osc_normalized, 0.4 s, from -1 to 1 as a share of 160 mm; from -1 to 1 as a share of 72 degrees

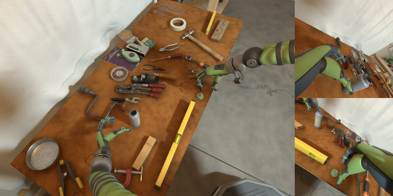R 715 165 118, 0 0 -100, 64 77 0, 55, tips 15 6 146, 24 76 144, 6 75 144. L 654 625 88, 56 -76 -34, -77 -62 12, 84, tips 15 8 143, 23 -91 143, 6 -90 143. Camera 285 574 862, 52 -12 -85, -27 -96 -3

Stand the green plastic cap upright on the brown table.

[-0.013, -0.011, 0.017, 0.000, 0.000, 0.000, 0.08, 0.000, 0.000, 0.000, 0.000, 0.000, 0.000, 0.000, 0.000, 0.000, 0.000, 0.000, 0.000, 0.000, 0.000, 0.000, -0.42, 0.000, 0.000, 0.000, 0.000, 0.000, 0.000, 0.000, 0.000, 0.000]
